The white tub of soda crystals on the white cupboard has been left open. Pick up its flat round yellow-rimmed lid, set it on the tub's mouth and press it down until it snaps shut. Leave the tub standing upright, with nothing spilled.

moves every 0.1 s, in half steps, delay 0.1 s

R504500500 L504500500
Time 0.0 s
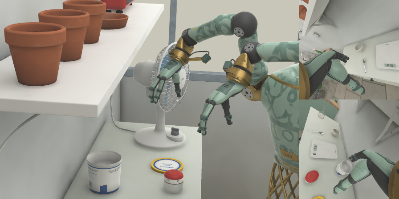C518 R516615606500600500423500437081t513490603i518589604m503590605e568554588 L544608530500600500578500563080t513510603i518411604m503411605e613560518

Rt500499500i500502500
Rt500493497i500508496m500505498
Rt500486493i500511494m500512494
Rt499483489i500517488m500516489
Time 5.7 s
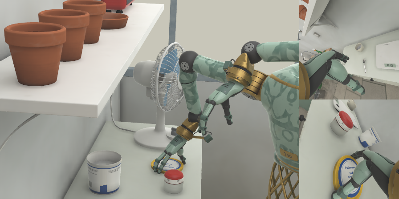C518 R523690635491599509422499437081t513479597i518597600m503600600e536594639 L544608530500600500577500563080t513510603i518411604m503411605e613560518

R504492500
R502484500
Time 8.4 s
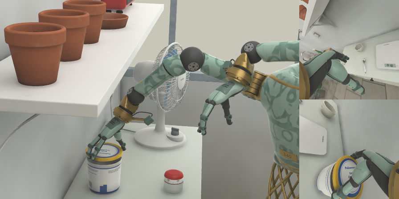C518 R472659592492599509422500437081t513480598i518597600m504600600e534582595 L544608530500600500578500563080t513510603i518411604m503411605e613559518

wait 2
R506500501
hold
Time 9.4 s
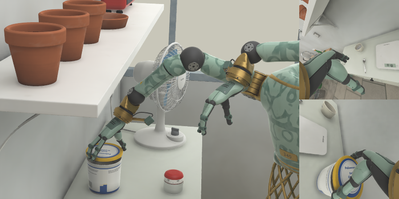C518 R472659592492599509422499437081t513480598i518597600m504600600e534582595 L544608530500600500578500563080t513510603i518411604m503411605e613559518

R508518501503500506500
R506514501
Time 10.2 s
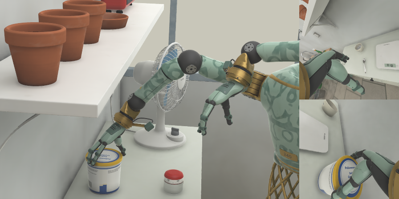C518 R472663593491599509423498436081t513480598i518597600m504600600e533584597 L544608530500600500578500563080t513510603i518411604m503411605e613559518

R506502501496500496500t500501500i500499500m500498500
Rt501500499i500501499m500501499
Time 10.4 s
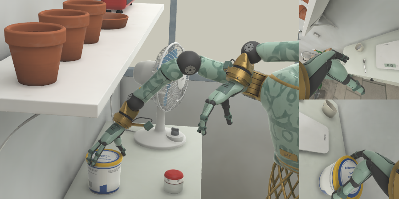C518 R472664593493600506423498437081t512479598i518597600m504600600e532585597 L544608530500600500578500563080t513510603i518411604m503411605e613559518

Rt501499498i500502498m500502498
Rt500496498i500503498m500503498
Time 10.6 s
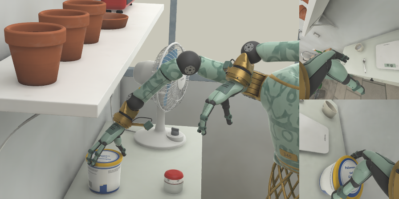C518 R472664593493600506423498436081t514479597i519598599m504602599e532585598 L544608530500600500578500563080t513510603i518411604m503411605e613559518

R504498500t499494497i500504498m500504497
Rt499493495i500507494m500504496
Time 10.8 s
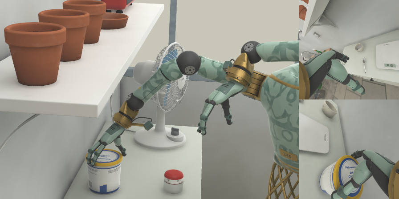C518 R472664593493600506423498437081t514478596i519600598m504603598e532585598 L544608530500600500578500563080t513510603i518411604m503411605e613560518

Rt500497497i499505496m500502498
Rt500500499i499502497m500500499
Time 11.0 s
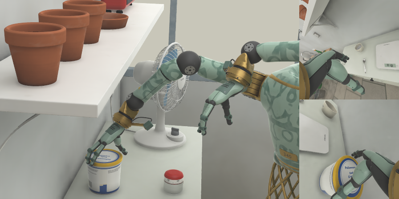C518 R472664593493600506423498436081t513473593i519604596m504606596e532585598 L544608530500600500578500563080t513510603i518411604m503411605e613560518

Rt500502501i499500500
hold
R506486499
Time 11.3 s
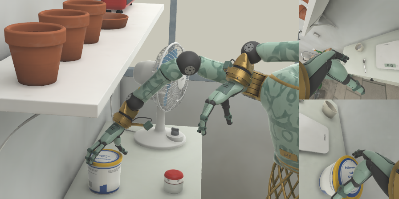C518 R472664593493600506423498436081t513473593i518605594m504605595e532585598 L544608530500600500577500563080t513510603i518411604m503411605e613560518

R504474500t500501501i500496503m500496503
R499468506498500498500t500507505i500487508m500488508
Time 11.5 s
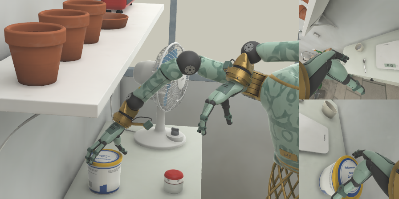C518 R472663593493600506423498436081t513474594i518605594m504605595e532585598 L544608530500600500578500563080t513510603i518411604m503411605e613559518

R495468513495500494500t500510506i500487508m500488508
R492482515493500493500t500509506i500487507m500488507
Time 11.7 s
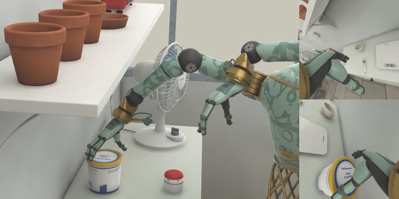C518 R471659594494600505423498436081t513476595i517601597m504602598e533583598 L544608530500600500578500563080t513510603i518411604m503411605e613559518

R492496517493500493500t500507504i500494504m500489504
R495504513495500494500t500505503i500496502m500495502
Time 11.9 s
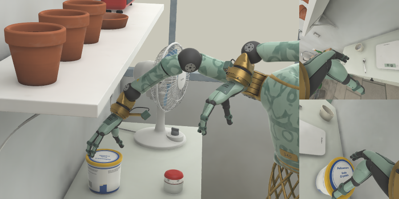C518 R470657595497600502423499437081t513482599i517592602m504593603e532584599 L544608530500600500578500563080t513510603i518411604m503411605e613559518

R501508508498500496500t500505503i500497502m500496501
Rt500505502i500497501
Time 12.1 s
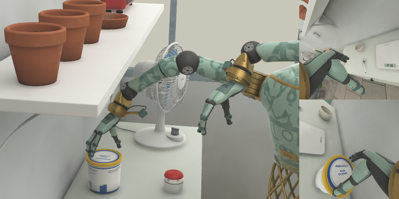C518 R469658597499600501423500437081t513486601i517589604m504588605e531586601 L544608530500600500578500563080t513510603i518411604m503411605e613560518

Rt500504502i500497501
Ri500499500m500501500
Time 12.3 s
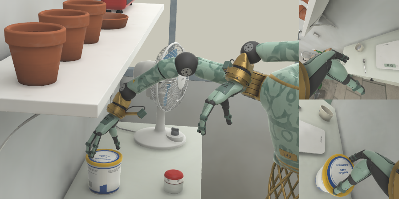C518 R469658597500600500423500436081t513489603i517587605m504587606e531587601 L544608530500600500578500563080t513510603i518411604m503411605e613559518

Rt500503501m500499500
R504500500t500502501
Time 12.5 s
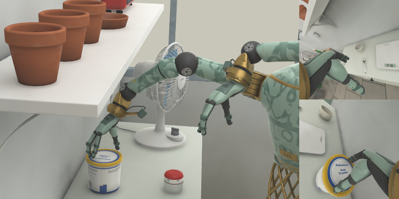C518 R469658597500600500423500436081t513491604i517584606m504587606e531587601 L544608530500600500578500563080t513510603i518411604m503411605e613559518

R502506502
R502512502500502500500
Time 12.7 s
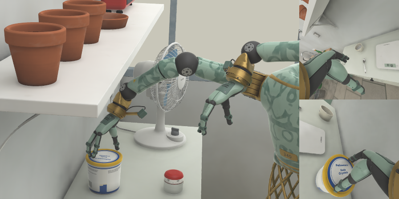C518 R469658597500600500423500436080t513492604i517583606m504586606e531587601 L544608530500600500578500563080t513510603i518411604m503411605e613559518

R504514500
R506514499
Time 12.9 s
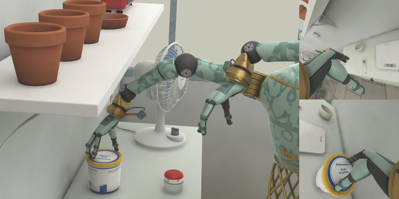C518 R468660597500600500422500437079t513492604i517583606m504586606e530588601 L544608530500600500578500563080t513510603i518411604m503411605e613560518

R506518499t500503501i500503499
R504522500t500507502i501500500m500497500
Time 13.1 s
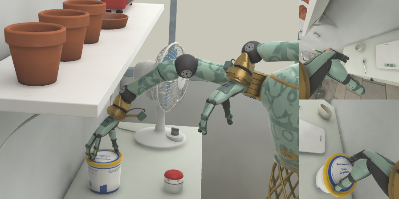C518 R469660597499600500422499437079t513492604i517583606m503586605e530589601 L544608530500600500578500563080t513510603i518411604m503411605e613559518

R502524500t500508502i500499500
R502524500
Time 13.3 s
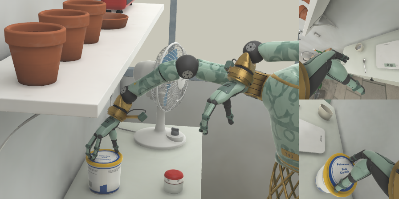C518 R469661597498600500422498437079t512493604i517583606m503587604e530590602 L545608530500600500578500563080t513510603i518411604m503411605e613560518

Rt501506502i500501500
Rt501504501m501498501 L494502501
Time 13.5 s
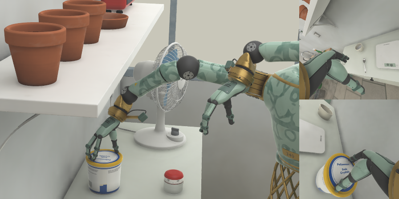C518 R469661597498600499422498437079t511493604i517582606m503587604e530591602 L545608530500600500577500563080t513510603i518411604m503411605e612560518

Rt502503501i501502500
hold
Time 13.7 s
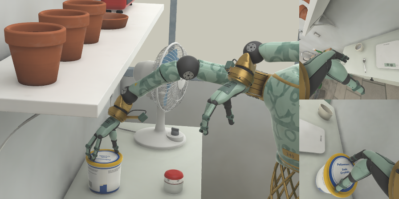C518 R469661597498600500422498437080t511493604i517583606m502586604e530591602 L545608530500600500577500563080t513510603i518411604m503411605e612560519

R500520502t502502501i501502500
R502502502m501499502
R502480502i501503499
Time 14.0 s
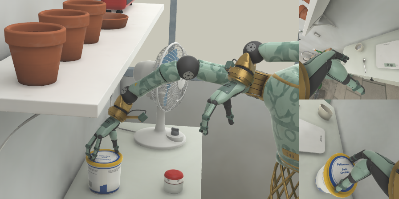C518 R469661597498600500422498437080t512492604i517583606m503587604e530591602 L545608530500600500577500563080t513510603i518411604m503411605e612560519

R504460500t500494498i501508497m500506498
R516442498t498483492i500518491m500515493
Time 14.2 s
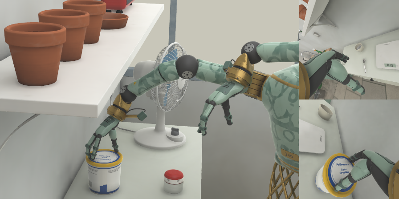C518 R468660597500600500422500437079t513494605i518585606m503586605e530589601 L543608530500600500577500563080t513510603i518411604m503411605e612560519

R532432496t499477486i500523485m500522487e521448493 L516496500
R541430493t499481488
